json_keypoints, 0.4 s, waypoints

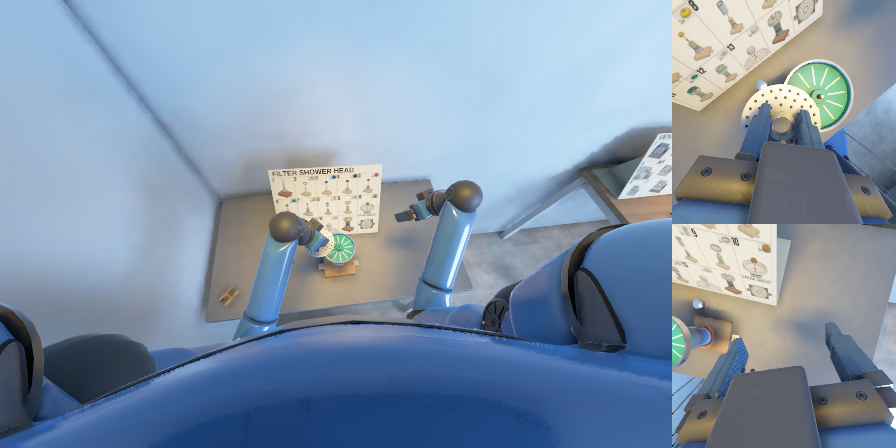R 458 -299 275, 41 15 -90, 34 -94 0, 94. L 417 4 236, 27 -32 -91, -77 -64 -1, 32. Base. Camera 96 -8 905, 48 -6 -88, -12 -99 0
{"right": {"points": [408.5, -316.8, 382.8, 438.4, -245.4, 274.8, 477.4, -352.5, 275.0]}, "left": {"points": [383.7, 42.4, 345.0, 396.4, -12.9, 236.0, 436.7, 20.7, 236.3]}, "base": [0.0, 0.0, 0.000]}

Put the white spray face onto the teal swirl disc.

{"right": {"points": [408.1, -317.1, 382.8, 438.1, -245.6, 274.9, 477.1, -352.7, 275.0]}, "left": {"points": [375.0, -22.1, 344.4, 391.1, -75.1, 235.9, 424.0, -48.0, 235.9]}, "base": [-0.1, 0.0, 0.000]}
